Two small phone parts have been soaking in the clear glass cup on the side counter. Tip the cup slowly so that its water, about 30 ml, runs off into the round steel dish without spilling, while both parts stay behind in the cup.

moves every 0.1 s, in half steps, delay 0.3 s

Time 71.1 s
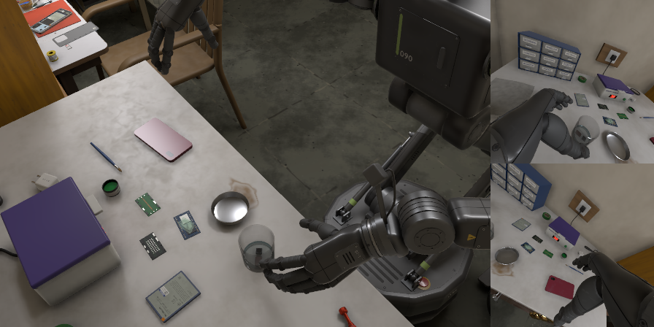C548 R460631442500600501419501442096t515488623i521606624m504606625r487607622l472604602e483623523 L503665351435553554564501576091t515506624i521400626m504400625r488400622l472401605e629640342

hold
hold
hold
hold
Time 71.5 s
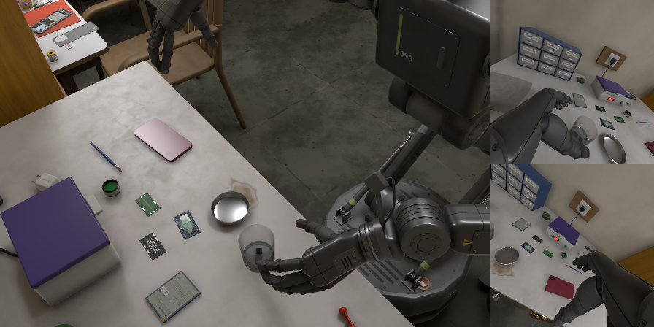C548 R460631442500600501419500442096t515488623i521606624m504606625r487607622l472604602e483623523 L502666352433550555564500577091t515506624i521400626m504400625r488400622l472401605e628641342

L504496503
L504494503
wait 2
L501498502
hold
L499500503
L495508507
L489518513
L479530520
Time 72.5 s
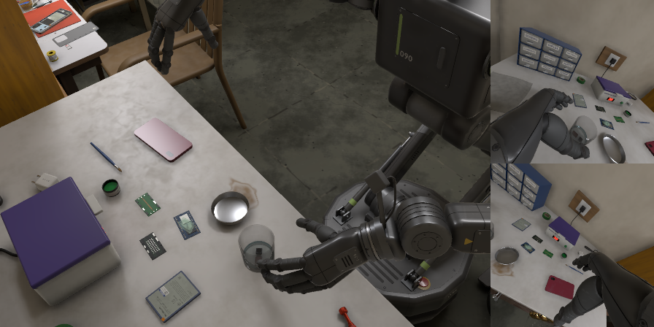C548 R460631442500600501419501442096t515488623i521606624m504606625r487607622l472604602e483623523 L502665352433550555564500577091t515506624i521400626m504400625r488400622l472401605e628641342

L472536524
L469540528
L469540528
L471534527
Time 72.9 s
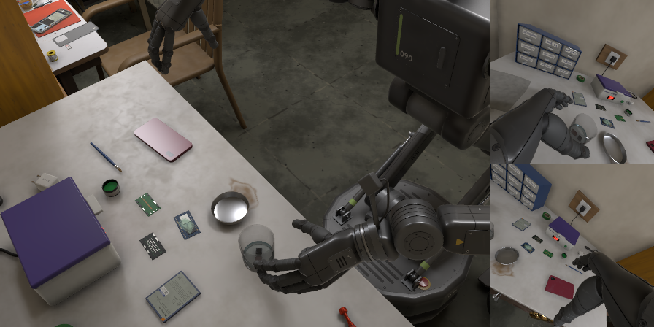C548 R460631442500600501419500442096t515488623i521606624m504606625r487607622l472604602e483623523 L499670355433550555564500577091t515506624i521400626m504400625r488400622l472401605e624645342

L475528525
L483516518
L490508510
L497502504
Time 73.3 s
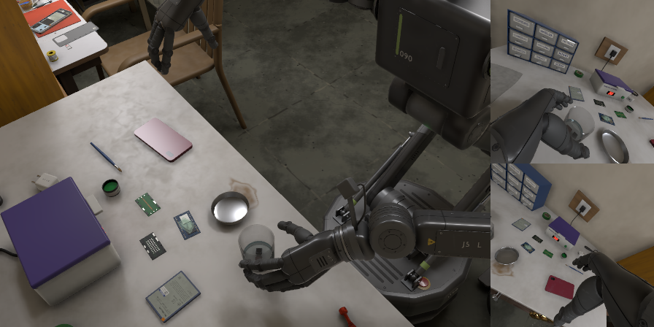C548 R460631442500600501419501442096t515488623i521606624m504606625r487607622l472604602e483623523 L492678360433550556564500577091t515506624i521400626m504400625r488400622l472401605e618651343

hold
hold
L501496502t500498500m500501500l501505503
Lt500494500i500504500m500505500r500505500l501517505
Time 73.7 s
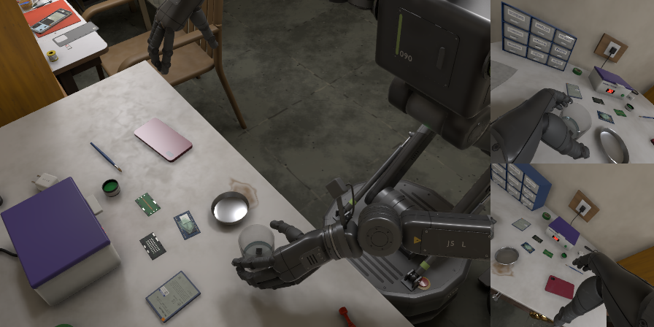C548 R460631442500600500419500442096t515488623i521606624m504606625r487607622l472604602e483623523 L490680362433550555564500577091t515506624i521400626m504400625r488400622l472401605e616653344

hold
Lt500494500m500505500r500505500l500499500
Lt500494500i500503499m500505500r500505500l500495500
Lt500494500i500503500m500505500r500505500l500501500
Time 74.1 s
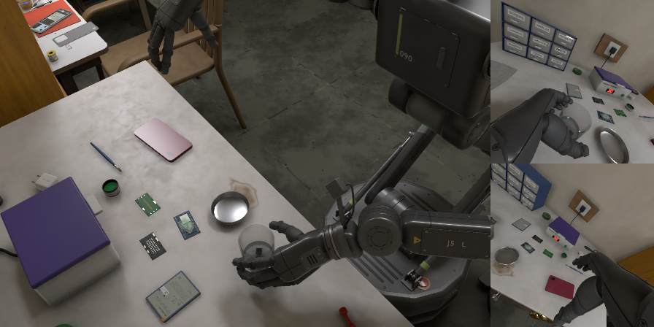C548 R460631442500600500419500442096t515488623i521606624m504606625r487607622l472604602e483623523 L490680362433550555564500577082t515501624i521404626m504404625r488404622l473415609e616653344

Lt500494500i500504500m500505500r500505500
Lt500495500i500505500m500505500r500505500l500506500
Lt500495500m500505500r500505500l500504500
Lt500495500i500504500m500505500r500505500l500504500
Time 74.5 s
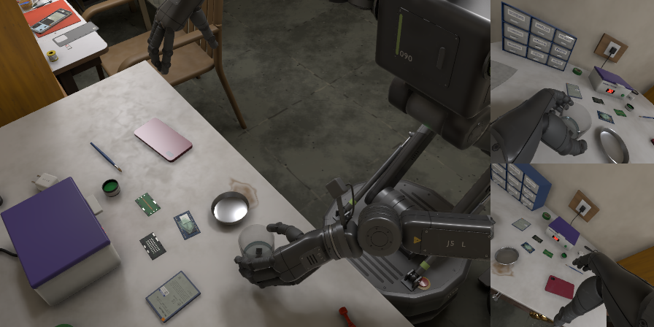C548 R460631442500600500419501442096t515488623i521606624m504606625r487607622l472604602e483623523 L490680362433550555564500577071t515494624i521407626m504410625r488410622l473415609e616653344

Lt500495500i500505500m500505500r500505500l500505500
Lt500496500i500505500m500501500r500505500l500504500
Lt500501500i500505500r500505500l500504500
Lt500498500i500501500r500503500l500497500
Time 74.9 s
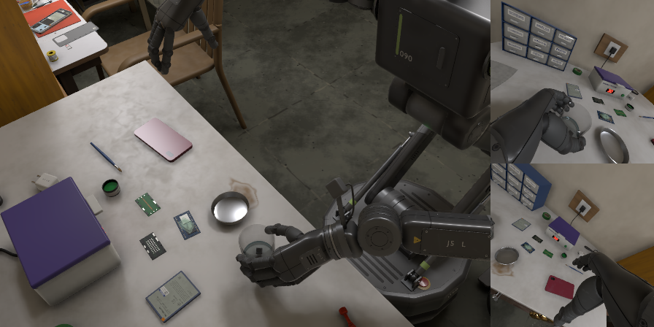C548 R460631442500600500419501442096t515488623i521606624m504606625r487607622l472604602e483623523 L490680362433550555564500577061t515490624i521413625m504414625r488416622l473420609e616653344

Lt500488499i500505500m500504499r500501500
Lt501476497i500509499m500506499r500502500
Lt501471495i500512499m500507499r500503500
Lt501473495i500513499m500507499l500499500
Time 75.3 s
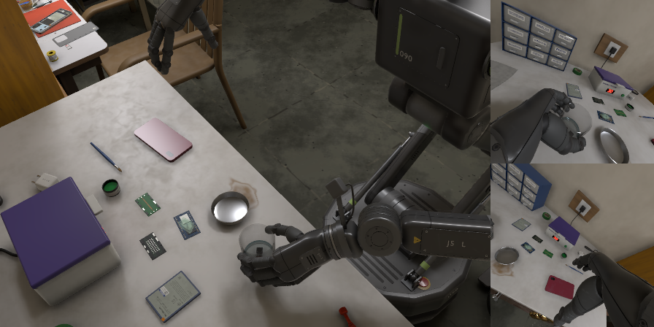C548 R460631442500600500419501442096t515488623i521606624m504606625r487607622l472604602e483623523 L490680362433550555564500577061t515491624i521415625m504415625r488419622l473421609e616653344

Lt501473495i500515499m500509499l500501500
hold
hold
hold
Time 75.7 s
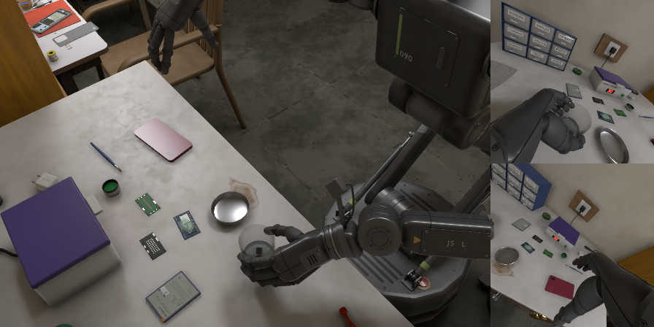C548 R460631442500600500419500442096t515488623i521606624m504606625r487607622l472604602e483623523 L490680362433550555564500577057t516487624i521415625m504415625r487418622l473418609e616653344

L501488502e499488498
L501476502e496478497
L497454506498502501500
L493442513497506499500
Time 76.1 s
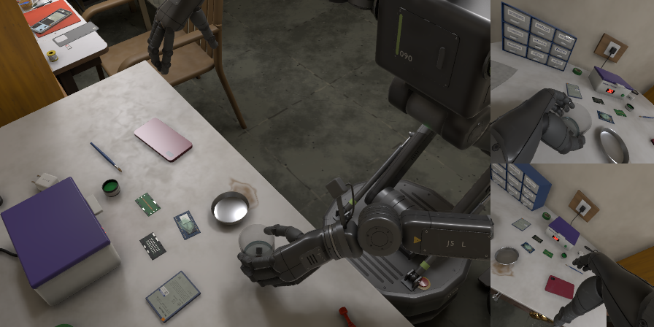C548 R460631442500600501419501442096t515488623i521606624m504606625r487607622l472604602e483623523 L490680362433550555564500577057t516488624i521416625m504416625r487418622l473419609e616652344

L488448520487510498500
L486470521477510494500
L485488524468512492500
L483492523468512492500
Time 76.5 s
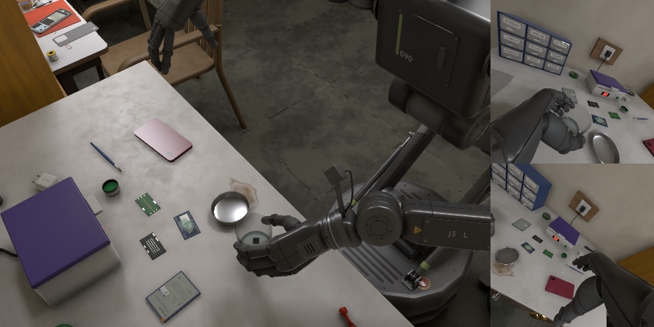C548 R460631442500600501419500442096t515488623i521606624m504606625r487607622l472604602e483623523 L489671363435551556566501575057t516488624i521416625m504416625r487418622l473419609e615647343

L482492526470512491500
L484494525470512491500
L485494526469512489500
L484494525469512489500e462464514
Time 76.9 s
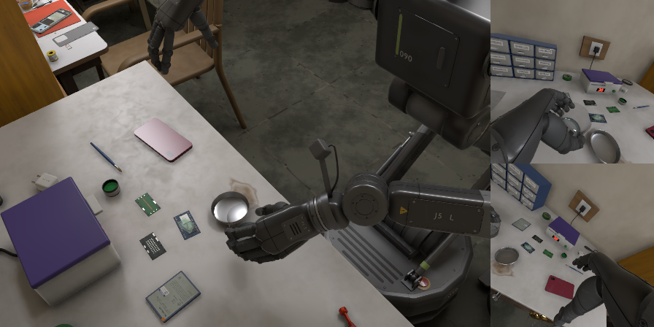C548 R460631442500600501419501442096t515488623i521606624m504606625r487607622l472604602e483623523 L485670368444567548573513567057t516488624i521416625m504416625r487418622l473419609e608640344

L484492525468510487500
L485492522468508487500
L487494523468508487500
L489496522469508489500
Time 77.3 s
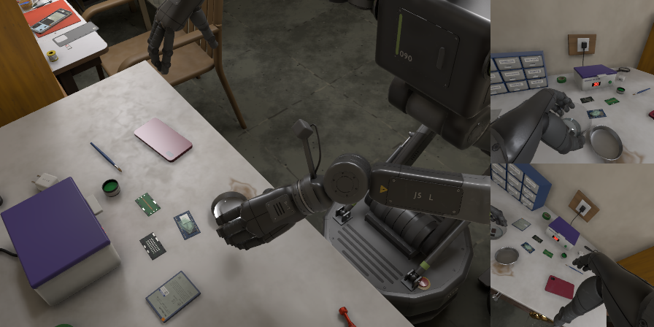C548 R460631442500600500419500442096t515488623i521606624m504606625r487607622l472604602e483623523 L482669372453581536579521557057t516488624i521416625m504416625r487418622l473419609e600633347

L492500520470506491500
L494508519473502492500
L497512515477500494500
L498512510482500496500
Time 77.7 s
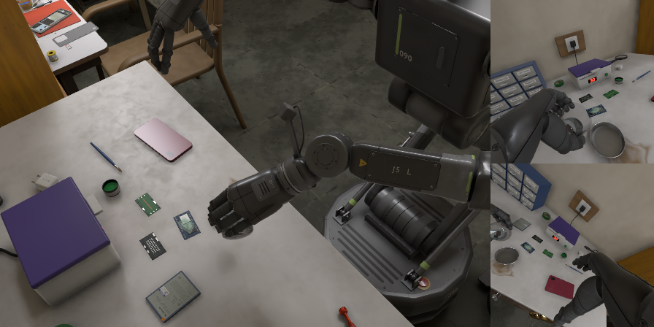C548 R460631442500600500419501442096t515488623i521606624m504606625r487607622l472604602e483623523 L479670376462590520584525548057t516488624i521416625m504416625r487418622l473419609e593628350

L501510506487500498500
L502506504492500498500t500473495r501504499
hold
hold
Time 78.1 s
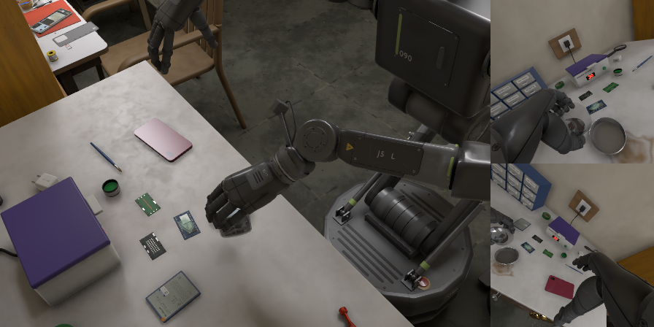C548 R460631442500600500419501442096t515488623i521606624m504606625r487607622l472604602e483623523 L478673378465593507585529544057t516488624i521416625m504416625r487418622l473419609e589628353

hold
hold
hold
hold
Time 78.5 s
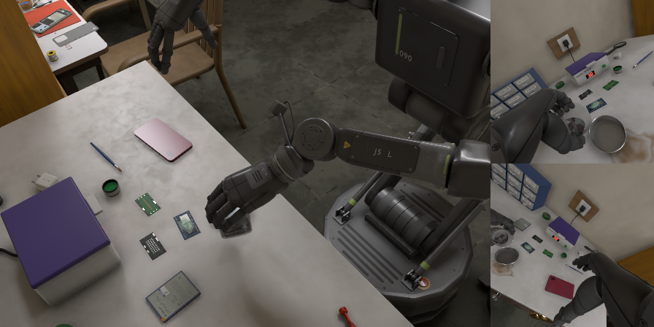C548 R460631442500600500419500442096t515488623i521606624m504606625r487607622l472604602e483623523 L479673378466594506585529544057t515488624i521416625m504416625r488418621l473419609e588627353

hold
hold
hold
hold
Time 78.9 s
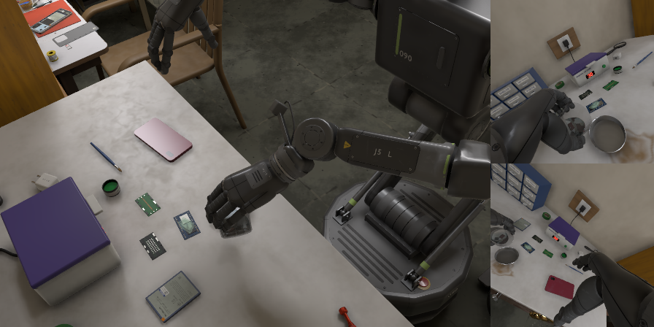C548 R460631442500600500419500442096t515488623i521606624m504606625r487607622l472604602e483623523 L478673378466594506585529544057t515488624i521416625m504416625r488418621l473419609e588627353

hold
hold
hold
hold
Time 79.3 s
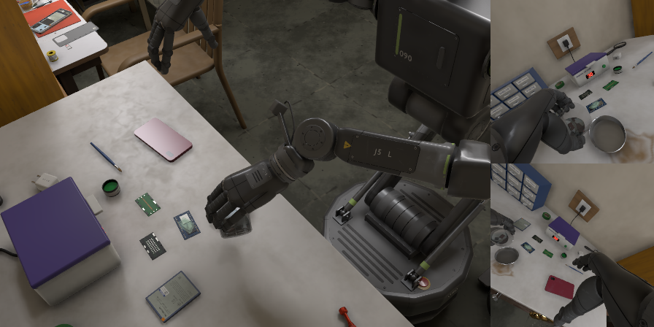C548 R460631442500600500419501442096t515488623i521606624m504606625r487607622l472604602e483623523 L479673378466594506585529544057t515488624i521416625m504416625r488418621l473419609e588627353

hold
hold
hold
L504500503496500500500e496496502
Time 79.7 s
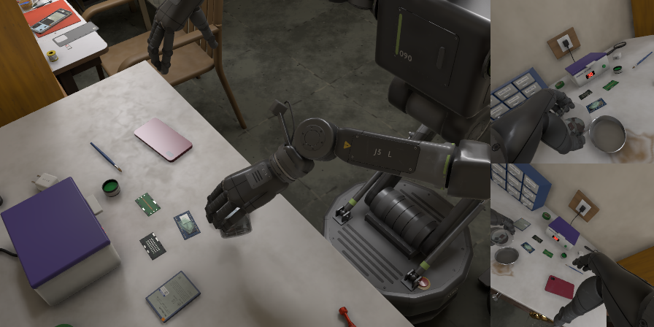C548 R460631442500600500419501442096t515488623i521606624m504606625r487607622l472604602e483623523 L479673378466594506585529544057t515488624i521416625m504416625r488418621l473419609e588627353

L504504503493500499500e494490506
L503508505489500497500e489492508
L501506506486500499500
L502514508485500497500
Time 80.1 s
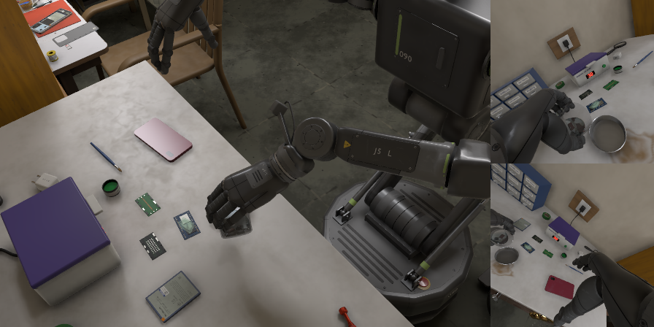C548 R460631442500600501419501442096t515488623i521606624m504606625r487607622l472604602e483623523 L479674378466594504585529543057t515488624i521416625m504416625r488418621l473419609e588627353

L500512509485500497500
L499508507486500496500
L501506506487500498500
L503504505490500498500
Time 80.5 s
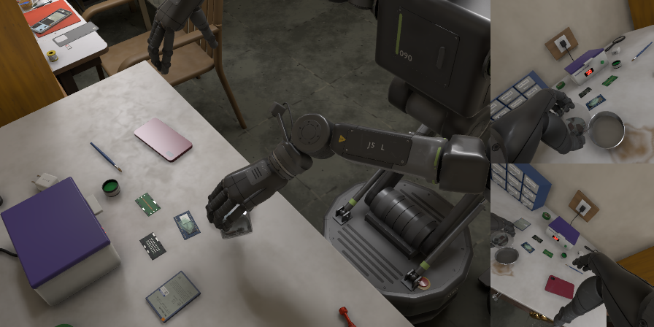C548 R460631442500600500419501442096t515488623i521606624m504606625r487607622l472604602e483623523 L478677379468595494586532540057t515488624i521416625m504416625r488418621l473419609e585626355

L503504505490500498500
L502504504490500498500
L502502504492500498500
L502500504492500498500
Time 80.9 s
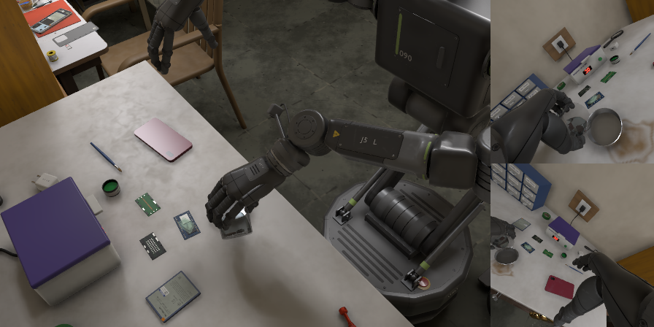C548 R460631442500600500419501442096t515488623i521606624m504606625r487607622l472604602e483623523 L478678380470594487587533537057t515488624i521416625m504416625r488418621l473419609e583626357

L501496502493500499500
L501496502493500499500
L504496503493500499500
L504498503492500498500
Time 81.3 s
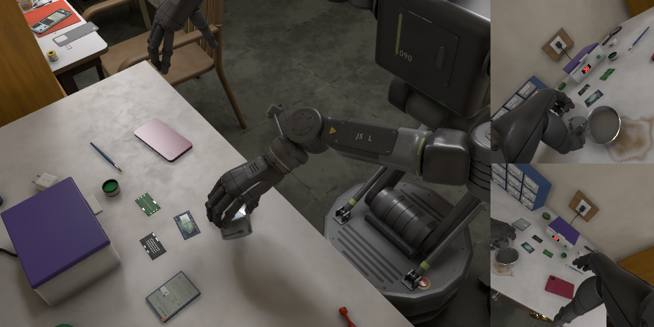C548 R460631442500600500419500442096t515488623i521606624m504606625r487607622l472604602e483623523 L478679380471594481587534535057t515488624i521416625m504416625r488418621l473419609e581626358

L502498504492500498500
L502496504493500499500
L501496502493500499500
L503498501492500498500
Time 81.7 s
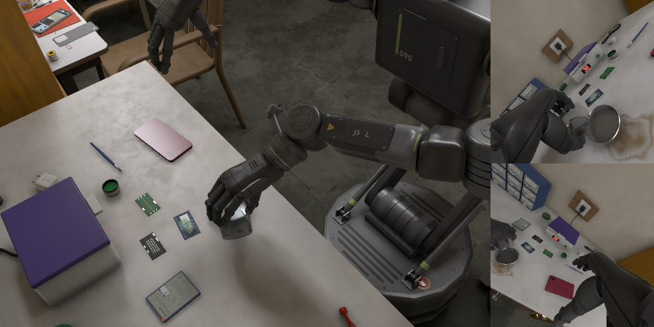C548 R460631442500600500419500442096t515488623i521606624m504606625r487607622l472604602e483623523 L478679381472593476588535534057t515488624i521416625m504416625r488418621l473419609e579625359

L502498504490500498500
L502498504491500500500
L502498504493500499500
L503498501492500498500
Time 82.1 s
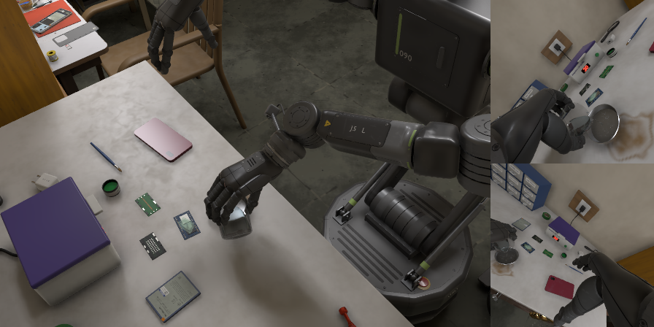C548 R460631442500600500419501442096t515488623i521606624m504606625r487607622l472604602e483623523 L478679381473592471588535531057t515488624i521416625m504416625r488418621l473419609e578624360

L504498503492500498500
L502498504493500499500e491492509
L502498504493500499500
L502496504493500499500
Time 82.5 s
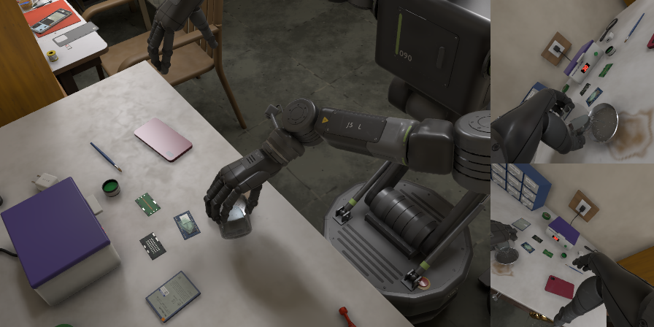C548 R460631442500600500419501442096t515488623i521606624m504606625r487607622l472604602e483623523 L478679381474590466588536529057t515488624i521416625m504416625r488418621l473419609e576624362

L503496501492500498500
L504496503492500498500
L502498504493500499500
L502498504493500499500
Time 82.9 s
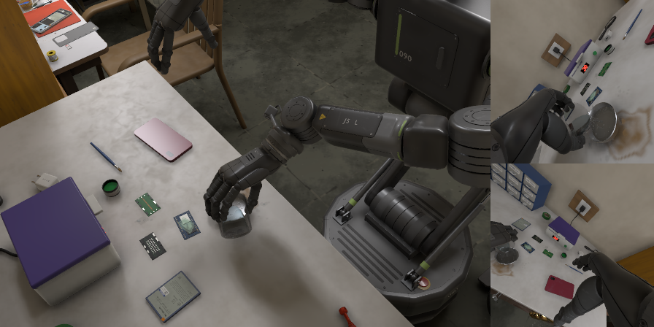C548 R460631442500600500419501442096t515488623i521606624m504606625r487607622l472604602e483623523 L478679382475589462589537528057t515488624i521416625m504416625r488418621l473419609e575623363

L501500502492500498500
L503498501492500498500
L504498503493500499500
L502498504493500499500
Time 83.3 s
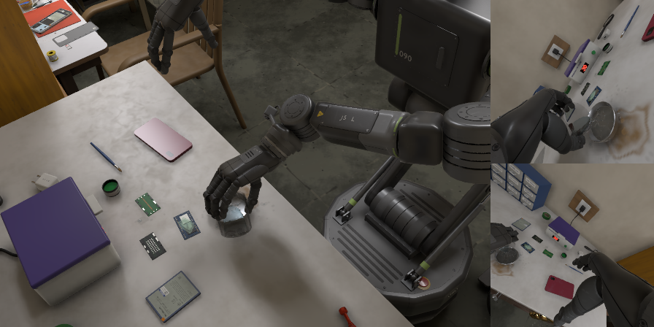C548 R460631442500600500419500442096t515488623i521606624m504606625r487607622l472604602e483623523 L478679382476587456589537526057t515488624i521416625m504416625r488418621l473419609e573622365

L502498504492500498500
L502498504492500498500
L504498503493500499500
L502498504493500499500
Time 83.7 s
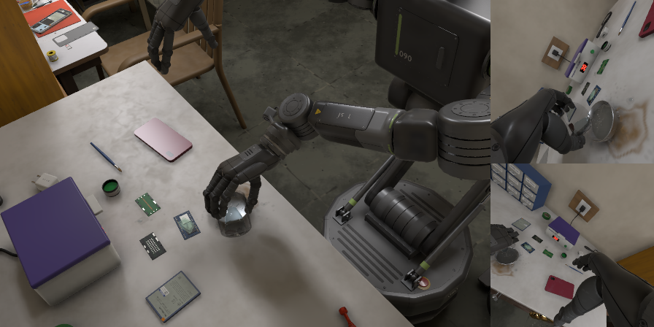C548 R460631442500600500419500442096t515488623i521606624m504606625r487607622l472604602e483623523 L478679383477585452590537524057t515488624i521416625m504416625r488418621l473419609e572622366

L502498504493500499500
L501496502492500498500
L503496501492500498500
L504496503492500498500
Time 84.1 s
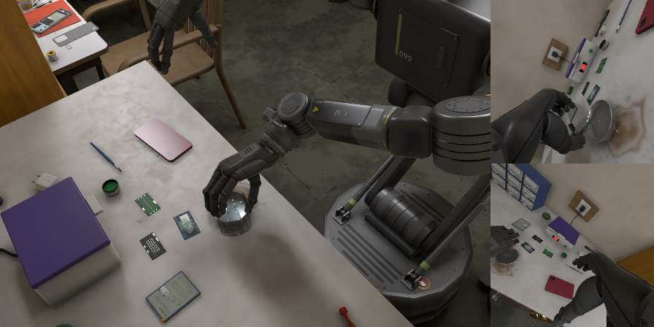C548 R460631442500600500419501442096t515488623i521606624m504606625r487607622l472604602e483623523 L477679383478582447590537522057t515488624i521416625m504416625r488418621l473419609e570621368

L502496504491500500500
L502496504491500500500
L502496504493500499500e492494511
L504496503495500498500e494492510
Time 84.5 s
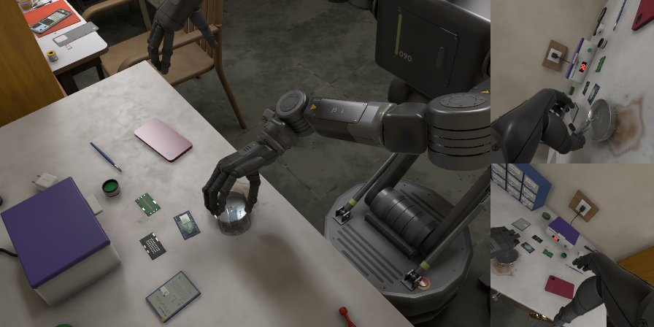C548 R460631442500600500419501442096t515488623i521606624m504606625r487607622l472604602e483623523 L477679383480579443591537519057t515488624i521416625m504416625r488418621l473419609e569621370

L503496501495500498500
Lt499473495i499515499m501509499r500503500
hold
hold
